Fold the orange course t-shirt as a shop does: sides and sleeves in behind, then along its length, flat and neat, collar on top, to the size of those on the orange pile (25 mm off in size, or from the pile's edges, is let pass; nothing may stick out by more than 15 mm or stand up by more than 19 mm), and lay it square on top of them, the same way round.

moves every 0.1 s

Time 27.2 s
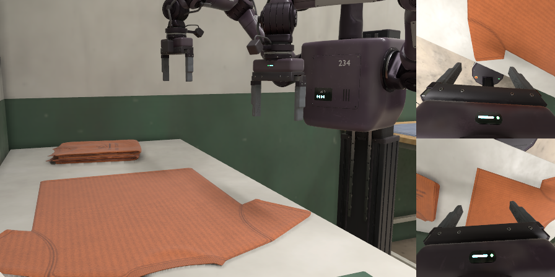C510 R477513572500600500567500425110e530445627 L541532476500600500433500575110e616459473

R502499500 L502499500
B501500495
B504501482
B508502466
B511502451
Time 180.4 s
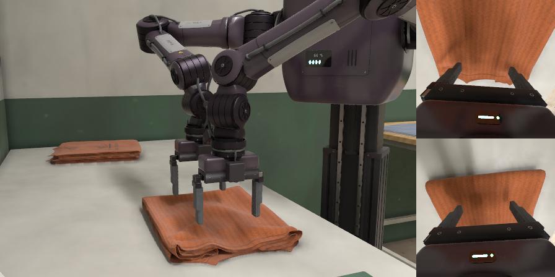C510 R497579487500600500595500532110e465479545 L512579441500600500595500532110e574470421

R501510500 L501510500e498513500
R501511501 L501511501e498514500
R502512501 L501512501e498514500
R501511500 L502512500e499515500
R501510500 L502510500e499514500
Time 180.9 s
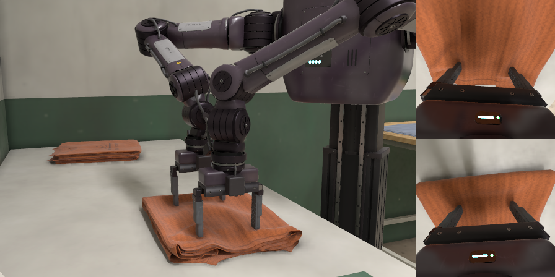C510 R497586487500600500595500532110e464481543 L512586440500600501595500532110e573477420

R501509500 L501509500e498512501
R502507500 L501507500e498509502
R502505501 L502505501
L502503500
R501502500
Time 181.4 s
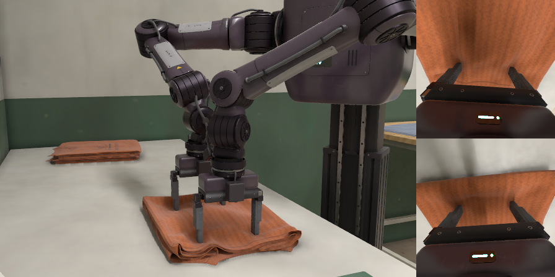C510 R497588487500600500595500533110e464482542 L512588440500600500595500532110e573481420

hold
hold
R500501499500498500500 L504502500500498500500
R498501497500496500500 L507501500500495500500
R496501495500493500500 L510501500500493499500
R495501493500491500500 L511501499500491499500
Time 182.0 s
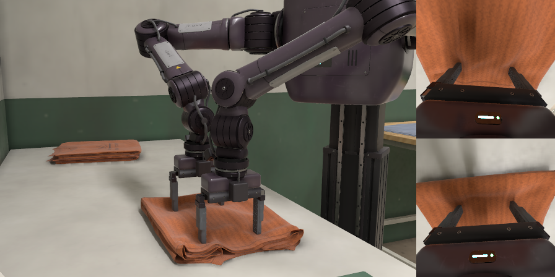C510 R496588486500600500592500538110e464482541 L514588440500600500592500538110e574481419

R494501492500490500500 L511501499500490500500
R494501491500489500500 L512502499500489500500
R494501490500489500500 L513502500500489500500
R494501489500489500500 L513501500500489499500
R494501489500489500500 L512501501500488499500
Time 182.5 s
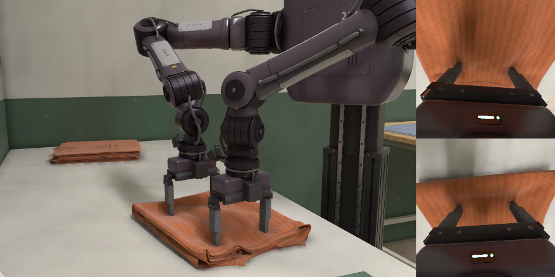C510 R492588481500600500583500556110e464481538 L519588440500600500583500556110e579482414

R495501490500489500500 L511502501500488500500
R495501491500489500500 L511501501500490500500
R496501491500490500500e500496488 L510501501500491499500
R497501492500492500500 L509502502500492499500
R498501493500494500500 L507502502500494500500
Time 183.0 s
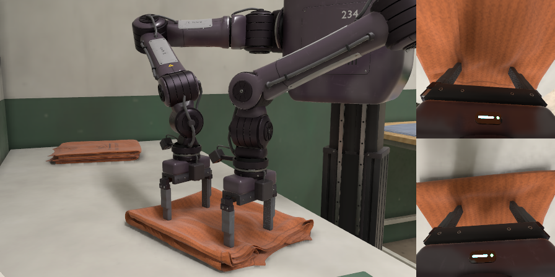C510 R489588476500600500571500570110e464480533 L523588441500600500571500570110e582484412

L505501501500496500500
R500501499500499501500
hold
hold
R499501497500497500500 L504501501500498500500
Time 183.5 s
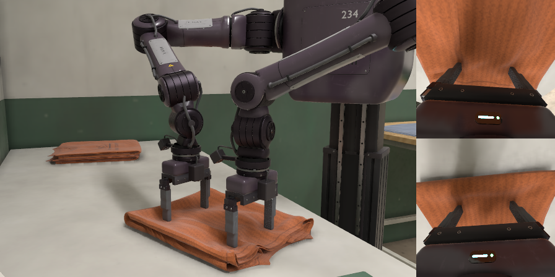C510 R489588475500600500569500572110e464480532 L524588441500600500569500572110e582484411

R498501494500495500500 L506501501500495500500
R498501492500493500500 L508502501500492500500
R498501490500491500500 L508502502500491499500
R497501489500490500500 L508501503500490499500
R497501488500489500500 L509501503500489500500
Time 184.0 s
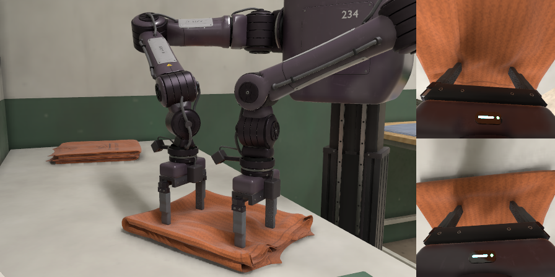C510 R488588470500600500558500581110e464479528 L527588442500600500558500581110e584485410

R497501486500489500500 L510502504500489500500
R498501485500488500500 L510502504500488500500
R498501484500487500500 L510501505500487500500
R498501484500486500500 L509501505500486499500
R498501483500486500500 L509502506501485499500e502505499
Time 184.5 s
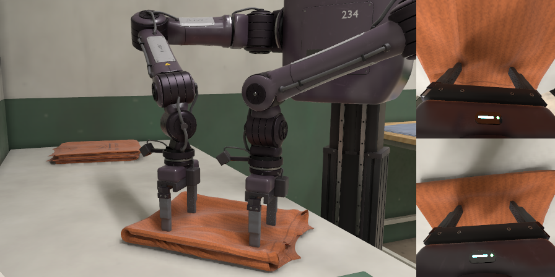C510 R486588462500600500538500593110e464479521 L531588444500600500538500593110e587488408

R499501482500486500500e504497479 L508501506500485500500e503503498
R500501482500485500500 L508501506500485500500e502504499
R501501481500485501500 L507502506500485500500
R501502481500485501500 L506501506500485500500
R502501481500485500500 L506501507500486500500
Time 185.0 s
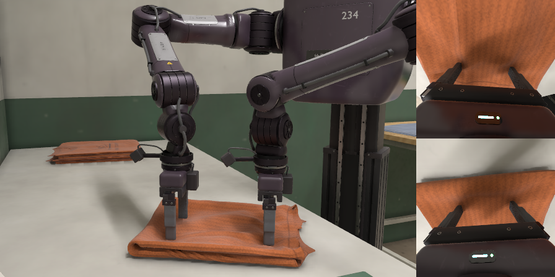C510 R485588452499600500511500599110e467477511 L534588447499600500511500599110e588490407

R503501482500486500500 L505502507501486499500
R503501482500486500500 L504501507501486499500
R504501483500486500500 L503501506500486500500
R504501484500487500500 L502502506500487500500
R504502485500488500500 L502501506500488500500
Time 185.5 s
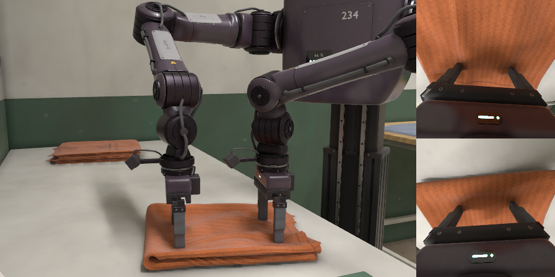C510 R487588443500600500485500599110e470477502 L535588450500600500486500599110e589493408

R505502486500489500500 L502501505500489500500
R505501488500490500500 L501502505500490500500
R505501489500491500500 L501501504500490500500
R504501490500492500500 L501501504501492500500
R504501492500494500500 L501502503501494500500
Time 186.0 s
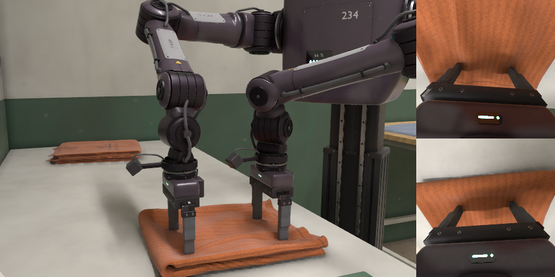C510 R488588436500600500467500595110e473477496 L534588452500600500468500595110e588495408

R503502496 L501501502500496500500
R502502499500499501500
R501501500
hold
hold
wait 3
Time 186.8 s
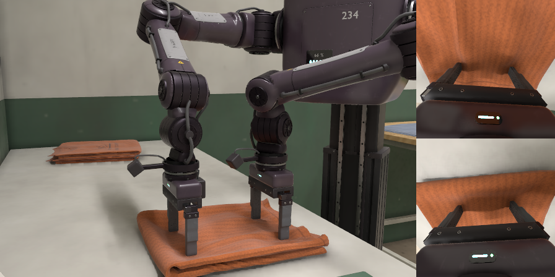C510 R489588435500600500465500594110e474477495 L534588452500600500465500594110e588496409

B499500500
hold
B498500500
B497500500
B497500500
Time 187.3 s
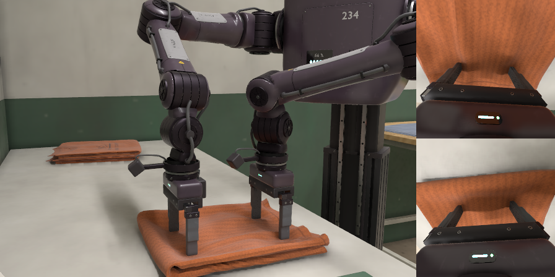C510 R489588435499600500465500594110e474476495 L535588453499600500465500594110e589496409

B497501500
B497501500
B497500500
B496500500
B496500500
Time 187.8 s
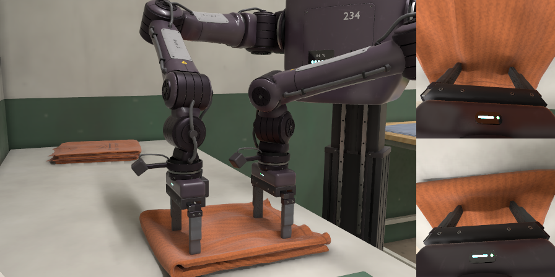C510 R491588437499600500465500594110e475476497 L536588454499600500465500594110e590496411

B496500500
B496500500
B495501499
B495501499
B495500500
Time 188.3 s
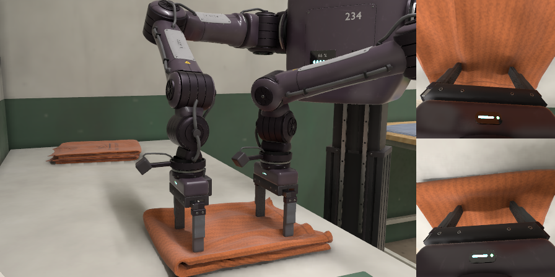C510 R492588439499600500465500594110e477476499 L538588457499600500465500594110e591496413

B495500501
B495500500
B495500500
B494501500
B494501500
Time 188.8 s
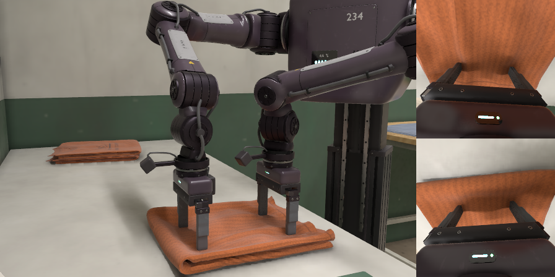C510 R494588441499600500465500594110e479476501 L539588459499600500465500594110e593496415

B495500500
B495500500
B495500500
B495500500
B495501500
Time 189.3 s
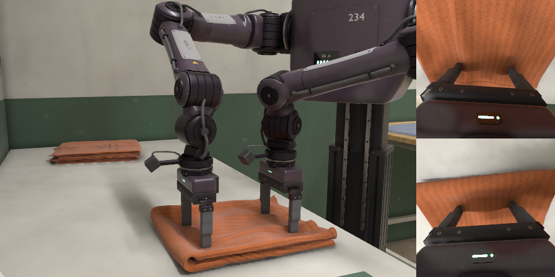C510 R496588443499600500465500594110e481476503 L541588461499600500465500594110e595496417

B495501500
B495500500
B495500500
B496500500
B496500499
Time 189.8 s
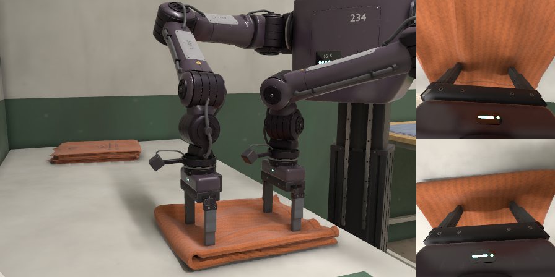C510 R497588445499600500465500594110e482476505 L543588463499600500465500594110e597496419

B496500500
B497501500
B497501500
B497500500
B497500500
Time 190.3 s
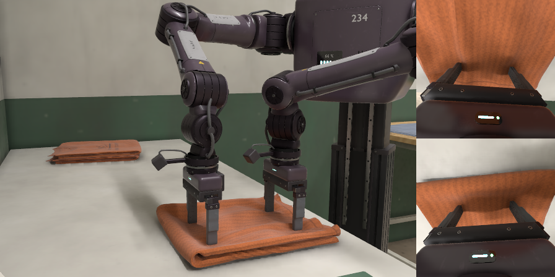C510 R498588447499600500465500594110e483476507 L544588464499600500465500594110e598496421

hold
B499500500
B499500500
hold
hold
hold
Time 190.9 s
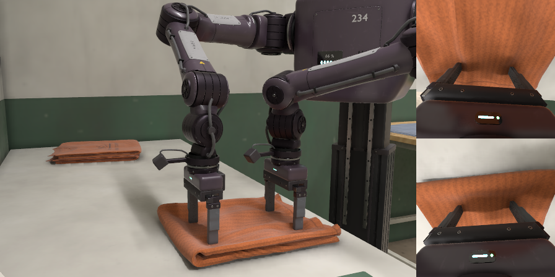C510 R499588447499600500465500594110e484476507 L544588465499600500465500594110e598496421

B499500500
hold
B499500500
B498500500
hold
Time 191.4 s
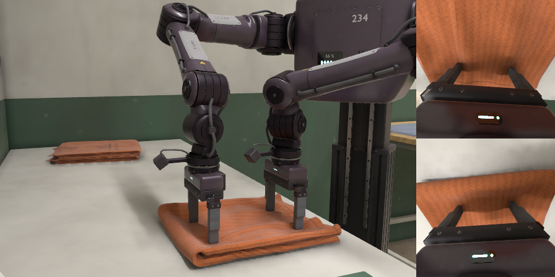C510 R499588448499600500465500594110e484476508 L545588465499600500465500594110e598496422

B498500500
B497500500
B497500500
B497501500
B497501500
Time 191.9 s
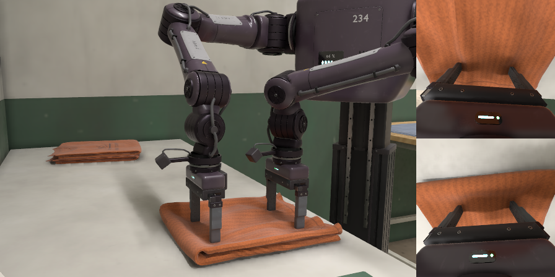C510 R500588449499600500465500594110e485476509 L545588467499600500465500594110e599496423

B496500500
B496500500
B495500500
B495500500
B495500500
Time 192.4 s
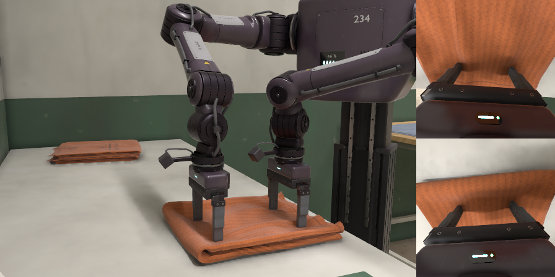C510 R502588451499600500465500594110e487476511 L547588468499600500465500594110e601496425

B496501500
B495501500
B495500500
B495500500
B495500500
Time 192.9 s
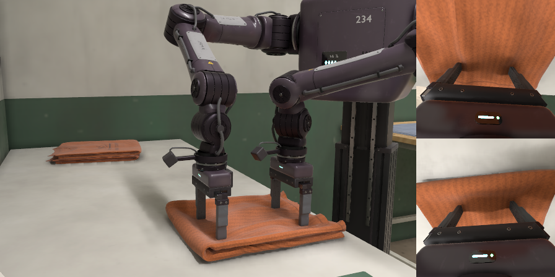C510 R503588453499600500465500594110e488476513 L549588471499600500465500594110e603496427

B494501500
B494501500
B495500500
B495500500
B495500500
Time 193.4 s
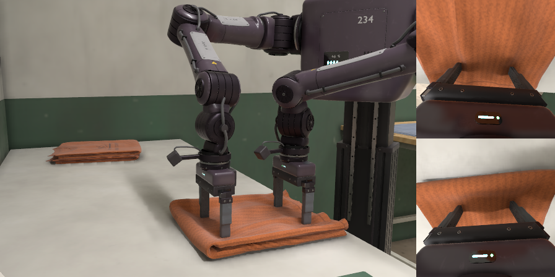C510 R505588455499600500465500594110e490477515 L551588473499600500465500594110e604496429

B495500499
B495500500
B495501500
B496501500
B496500500
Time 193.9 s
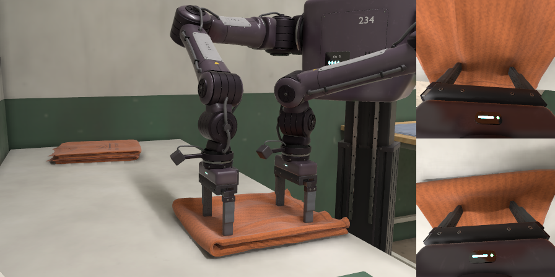C510 R507588457499600500465500594110e492476517 L552588475499600500465500594110e606496431

B496500500
B496500500
B497500500
B497500500
B497501500
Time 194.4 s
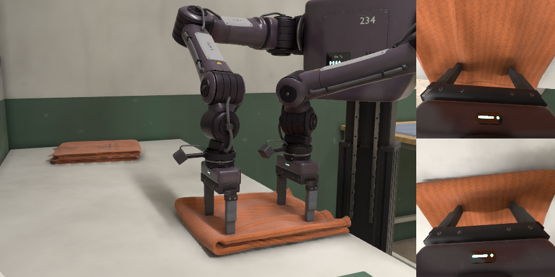C510 R508588459499600500465500594110e493477519 L553588476499600500465500594110e607496433

B497501500
hold
B499500500
hold
B499500500
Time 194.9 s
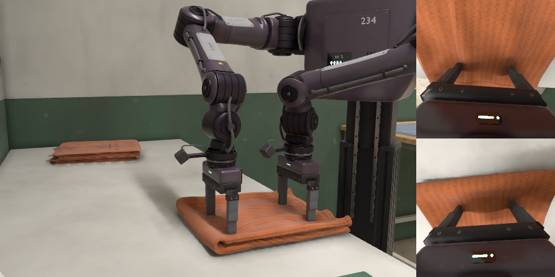C510 R509588459499600500465500594110e494477519 L554588477499600500465500594110e608496433

hold
hold
B499500500
B498500500
B497500500
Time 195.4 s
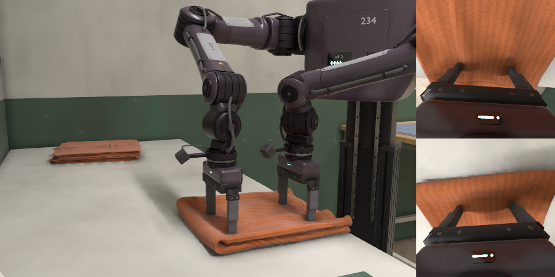C510 R509588460499600500465500594110e494476520 L554588478499600500465500594110e608496434

B496500500
B496500500
B495500500
B495501500
B495501500
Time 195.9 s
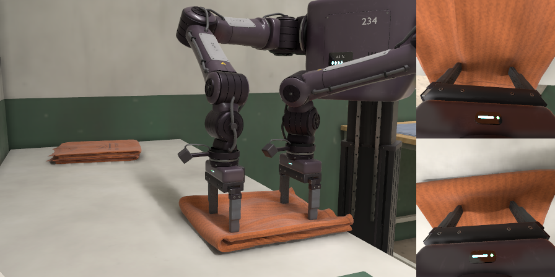C510 R510588462499600500465500594110e496476522 L556588480499600500465500594110e610496436

B496500500
B496500500
B496500500
B497500500
B498500500
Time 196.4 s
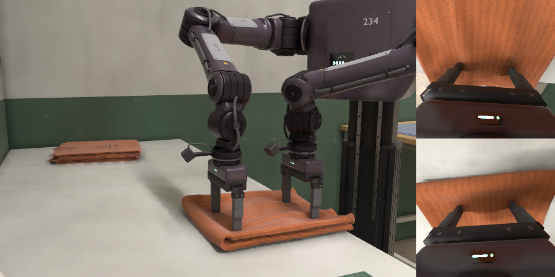C510 R512588464499600500465500594110e497476524 L557588481499600500465500594110e611496438

hold
hold
hold
R502499501500500500500 L502499501500500500500
R503499501 L504499501e499494499
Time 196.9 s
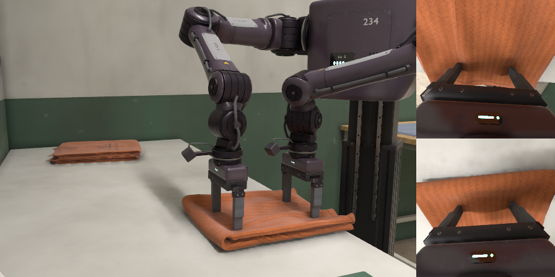C510 R512588464499600499465500594110e497476524 L558588482499600500465500594110e611496438

R505500502 L505500502e498491499
R506500503 L506501502e499493499
R506500502 L505500502e500495499
R505500502 L505500501e501498499
Le501502500
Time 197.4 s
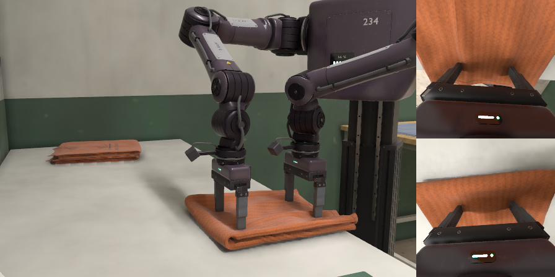C510 R514588464499600499465500594110e497476524 L559588482499600500465500594110e611492437

hold
hold
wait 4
R501496501 L502495500
R501491501 L502489500
R501485501 L501484500
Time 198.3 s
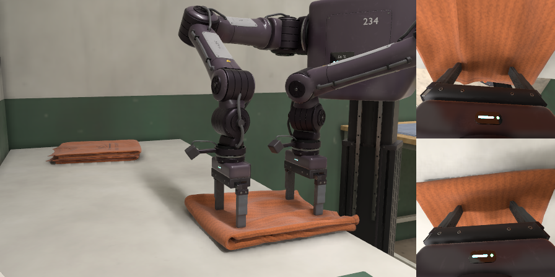C510 R514586465500600499465500594110e497475525 L560586482500600500465500594110e611491437

R502482501 L501480501e499483498
R501480500 L501479500e498475498
R501480501 L500480497e498478499
R499480505 L499480492e502478497
R496480508500500500497 L498480487500500500497e505476496
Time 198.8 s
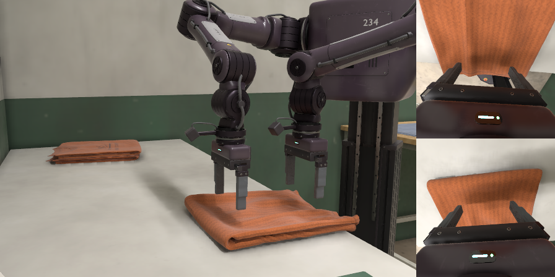C510 R514576465500600499465500594110e495470528 L559575480499600500465500594110e611480436

R494481511 L497482482e507481496
R494483515500500500497 L496484479500500500497e509484495
R492485516500500500497 L495486477e507483497
R492487515 L495489478500500500497e505481499
R494491513501500500497 L497493481e504488499
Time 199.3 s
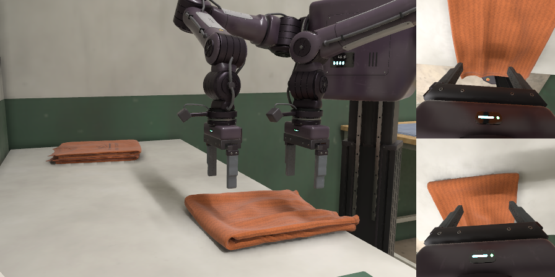C510 R509567473500600499465501594107e492465538 L556567469500600500465500594104e615469434

R496494510 L498495484500500500497e503495499
R498496505500500501497 L500497491
L501499497500500501497
R501499501500500500497
L501500501500500500497
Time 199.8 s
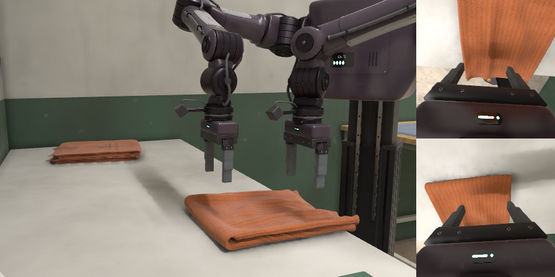C510 R507566475499600499465500594098e491464541 L555566465499600500465500594098e617468433

R501499501500500500497
L501499500499500500497
R501499500500500500497
L502499501500500500497
R502500500500500500497
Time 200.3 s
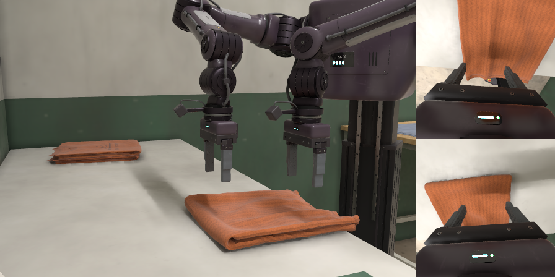C510 R507566475500600499465500594092e491464541 L555566465499600500465500594089e616468433

L501500500500500500497
R501499500500500500497
L501500500500500500497
R502499501500500501497
R502499501 L502499501500500500497
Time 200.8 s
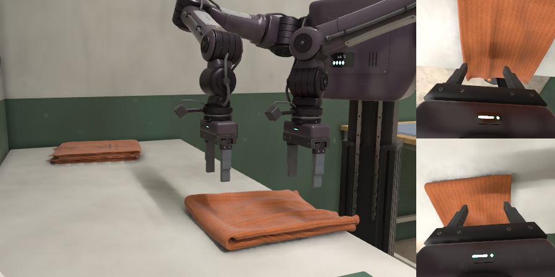C510 R507566475499600499465500594083e491464541 L555566465500600500465500594083e616468434

R501499500500500500497
R501499500 L501499500500500501497
R502499501500500500497
B498503494
R501499500 B494510482
